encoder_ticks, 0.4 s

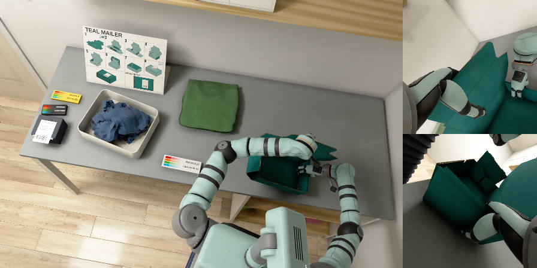R joints 56 34 -40 49 138 -91 -64, 557 -151 19, -2 31 -95, -8 95 31, 4, tips 13 32 103, 18 47 104, 4 50 103. L joints 88 18 -46 84 82 -118 95, 551 -71 283, 3 1 -100, -97 23 -2, 59, tips 12 -3 105, 18 -75 105, 4 -76 105. Torso joints 246. Base. Camera -124 168 1496, 41 13 -90, 39 -92 5
2683,2439,1597,2610,3621,1018,1319,4,13,32,103,18,47,104,4,50,103,3052,2249,1521,3001,2983,711,3126,59,12,-3,105,18,-75,105,4,-76,105,246,0,0,2048

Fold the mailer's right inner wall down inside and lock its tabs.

2682,2425,1603,2576,3633,1006,1299,0,15,50,95,17,37,100,4,44,102,3052,2249,1521,3000,2983,712,3125,59,12,-3,105,18,-74,105,4,-76,105,246,0,0,2048
